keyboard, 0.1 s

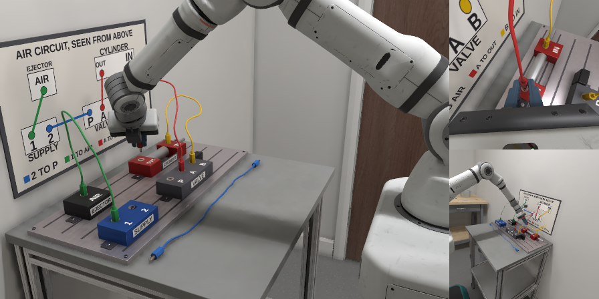R -219 395 1045, -5 74 67, 100 -2 9, 14. Base. Camera 495, 0 37 93, 100 1 0

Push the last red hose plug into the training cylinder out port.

> f3 x14
